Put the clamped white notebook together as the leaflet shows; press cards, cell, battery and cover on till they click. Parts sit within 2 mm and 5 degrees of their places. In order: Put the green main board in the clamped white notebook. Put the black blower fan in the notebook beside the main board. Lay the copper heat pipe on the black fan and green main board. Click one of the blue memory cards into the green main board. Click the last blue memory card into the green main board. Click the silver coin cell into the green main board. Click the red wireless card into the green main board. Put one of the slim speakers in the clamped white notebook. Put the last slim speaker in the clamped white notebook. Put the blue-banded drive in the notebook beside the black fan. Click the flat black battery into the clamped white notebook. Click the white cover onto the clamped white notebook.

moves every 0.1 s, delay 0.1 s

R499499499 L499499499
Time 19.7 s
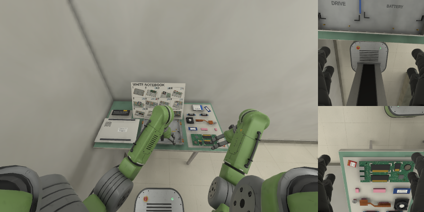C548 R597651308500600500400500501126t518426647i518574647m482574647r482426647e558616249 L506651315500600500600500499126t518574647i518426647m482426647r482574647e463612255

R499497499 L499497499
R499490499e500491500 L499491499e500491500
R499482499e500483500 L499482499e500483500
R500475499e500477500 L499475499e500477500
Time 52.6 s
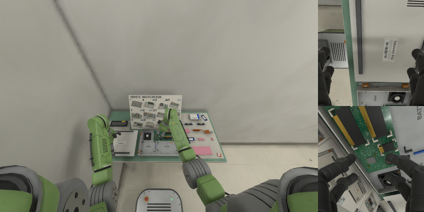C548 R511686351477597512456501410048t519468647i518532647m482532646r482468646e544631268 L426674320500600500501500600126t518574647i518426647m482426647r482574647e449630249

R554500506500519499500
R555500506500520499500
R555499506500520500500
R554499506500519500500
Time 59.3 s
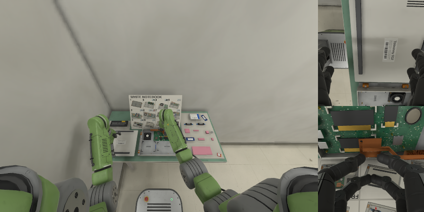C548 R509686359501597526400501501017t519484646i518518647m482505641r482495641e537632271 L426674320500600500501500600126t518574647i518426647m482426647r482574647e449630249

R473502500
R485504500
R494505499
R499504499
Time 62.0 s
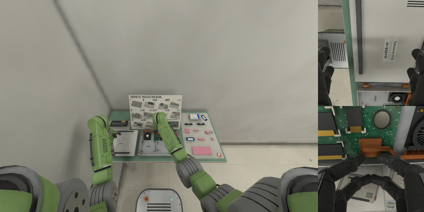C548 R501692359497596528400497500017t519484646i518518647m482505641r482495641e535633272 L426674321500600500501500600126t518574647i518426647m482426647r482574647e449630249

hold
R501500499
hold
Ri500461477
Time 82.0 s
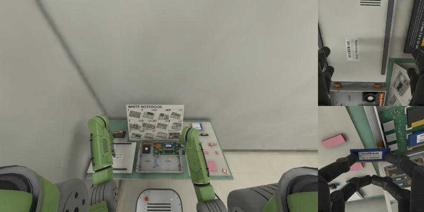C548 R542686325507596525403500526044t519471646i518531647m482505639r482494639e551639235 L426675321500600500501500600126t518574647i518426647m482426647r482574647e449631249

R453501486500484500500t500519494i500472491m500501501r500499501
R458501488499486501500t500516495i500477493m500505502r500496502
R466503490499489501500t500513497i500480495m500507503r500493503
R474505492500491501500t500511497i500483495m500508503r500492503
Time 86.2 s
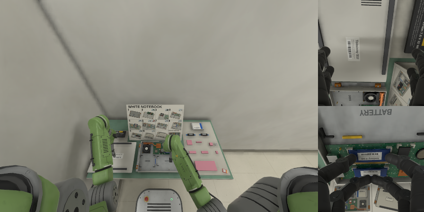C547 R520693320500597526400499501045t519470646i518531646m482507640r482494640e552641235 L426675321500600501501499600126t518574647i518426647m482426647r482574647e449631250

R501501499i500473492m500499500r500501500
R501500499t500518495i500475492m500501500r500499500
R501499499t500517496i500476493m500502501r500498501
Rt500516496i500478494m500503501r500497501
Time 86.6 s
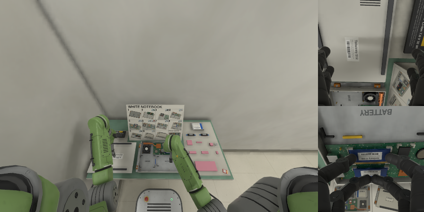C548 R520693320500597525400499501045t519470646i518531646m482508641r482492641e553641234 L426675321500600500501500600126t518574647i518426647m482426647r482574647e449631249

Rm500503501r500497501
Rt500514496i500480494m500504501r500496501
Rt500512497i500482495m500506502r500495502
Rt500503499i500493498m500515504r500485504
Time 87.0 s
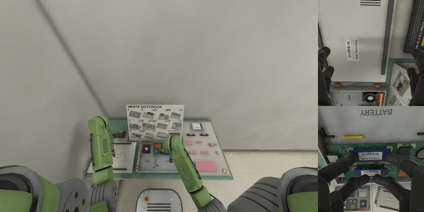C548 R520693320500597526400499501045t519470646i518531647m482512642r482488642e553641234 L426675321500600500501500600126t518574647i518426647m482426647r482574647e449631249

R501496499t500492500i500505500m500525505r500475505
R501491499t500489500i500510500m500525503r500474503
R507488500500501500500t500488500i500511500
R517487502499502500500t500494500i500507500
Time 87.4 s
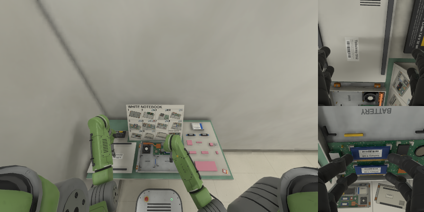C548 R521690320500597526400499502062t519461646i518539647m482538647r482462647e553640234 L426675321500600500501500600126t518574647i518426647m482426647r482574647e449631249

R530489504499503500500t500498500r500497500
R542494508499504500500
R550499508498505500500
R553500509498506500500
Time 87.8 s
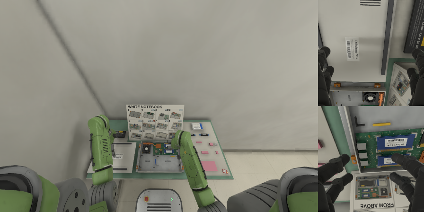C548 R538687323500597524400498507067t519459646i518541647m482540646r482459647e552640234 L426675321500600500501500600126t518574647i518426647m482426647r482574647e449631249

R554500509498506499500
R553500509498505499500e498496512
R553499509498505499500e500495516 Le500499500
R554499509498506499500
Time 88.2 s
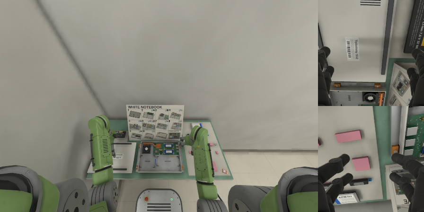C548 R561688327502598520401498515067t519459646i518541647m482541646r482459647e551639239 L426676321500600500501500600126t518574647i518426647m482426647r482574647e449631249

R554500509499506499500
R554500509499505499500
R554500509498505500500
R554499510498506500500
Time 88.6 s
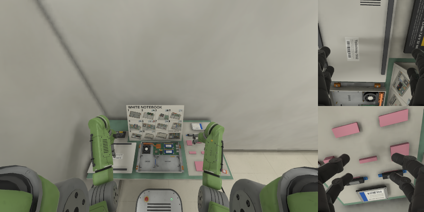C548 R584688331502598518403498523067t519459646i518541647m482541646r482459647e555638249 L426676321500600500501500600126t518574647i518426647m482426647r482574647e449632249

R553499510498506499500
R553499509498505499500
R551500509498505499500
R546501508499505499500
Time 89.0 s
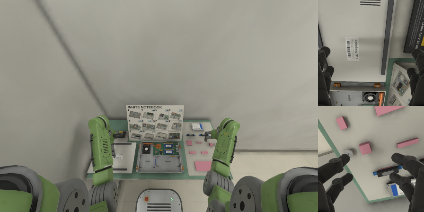C548 R607688335503599514405499531067t519459646i518541647m482541646r482459647e565635261 L426676321500600500501500600126t518574647i518426647m482426647r482574647e449632249

R536506506499504499500
R523513503
R512515502500501499500
R504512500
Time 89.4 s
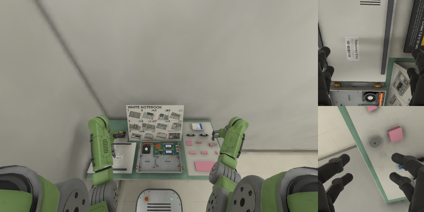C548 R618693337504599513406499534067t519459646i518541647m482541646r482459647e571634266 L426676320500600500501500600126t518574647i518426647m482426647r482574647e448632249

R500507499
R498504499
hold
R499500499
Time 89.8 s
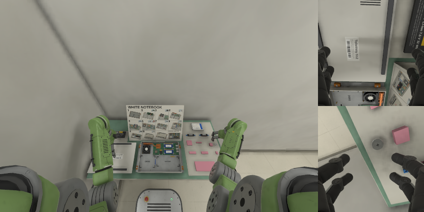C548 R619695337505599513406500535067t519459646i518541647m482541646r482459647e571634266 L426676321500600500501500600126t518574647i518426647m482426647r482574647e449631249

hold
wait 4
R499498499
hold
hold
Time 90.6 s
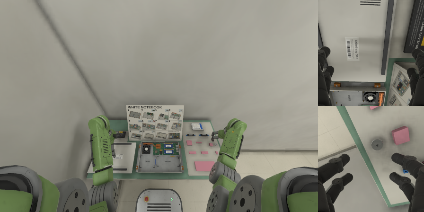C548 R618695337505599513406500535067t519459646i518541647m482541646r482459647e571634266 L426676321500600500501500600126t518574647i518426647m482426647r482574647e448631249

hold
R498499498t500506500i500494500m500494500r500506500
R496499497t500511500i500489500m500489500r500511500
R495499497t500512500i500488500m500488500r500512500
R496499496t500512500i500488500m500488500r500512500
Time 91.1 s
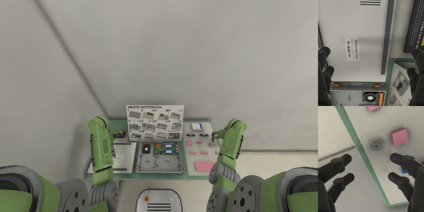C548 R617695336505599513406500535052t519466646i518534647m482534646r482466647e570635265 L426676320500600500501500600126t518574647i518426647m482426647r482574647e448631249

R496500496t500512500i500488500m500488500r500512500
R496500496t500511500i500488500m500488500r500512500
R496499497t500504499i500494499m500494499r500506499
R496499497t500512495i500481493m500482493r500519493
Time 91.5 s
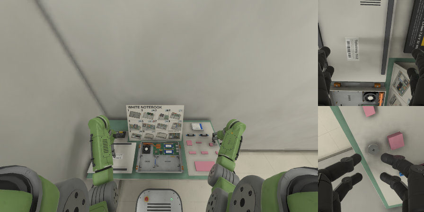C548 R616695335505599513406500535024t519481646i518521647m482520646r482480647e569635264 L426676321500600500501500600126t518574647i518426647m482426647r482574647e449631249

R496502497t500502500i500497500m500498500r500502500
R497504497t500508498i500489496m500489496r500511496
R498505498t500496502i500506503m500506503r500494503
R499505499t500497502
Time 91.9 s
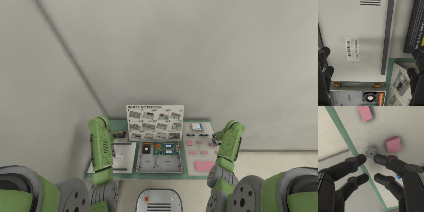C548 R615697334505599513406500535007t519487644i518510644m482510643r482490644e568636263 L426676321500600500501500600126t518574647i518426647m482426647r482574647e449631249

Rm500507503
hold
hold
Rt500505500i500496500m500496500r500504500
hold
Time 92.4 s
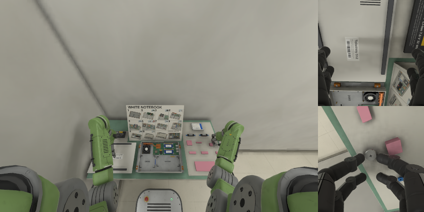C548 R615698334505599513406500535017t519483647i518517646m482517646r482484646e568636263 L426676321500600500501500600126t518574647i518426647m482426647r482574647e448631249

Rt500505500i500496500r500504500
Rt500505500i500496500m500496500r500504500
Rt500505500i500496500m500496500r500504500
Rt500505500i500495500r500504500
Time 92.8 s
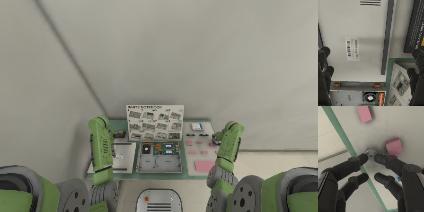C548 R615698334505599513406500535006t519490647i518512646m482512646r482489646e568636263 L426676321500600500501500600126t518574647i518426647m482426647r482574647e449632249

Rt500505500i500501500m500496500r500504500
Rt500501499m500496500r500504500
Ri500500499m500496500r500504500
Rt500502499i500498499m500500499r500501500
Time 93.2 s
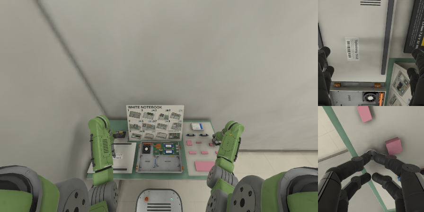C548 R615698335505599513406500535004t519493647i518513647m482508646r482493647e568636263 L426676321500600500501500600126t518574647i518426647m482426647r482574647e449632249

Rt500511496i500486494m500489494r500512494
Rt499519491i500475487m500478487r500523486
Rt499524487i500467481m500471482r500529481
hold
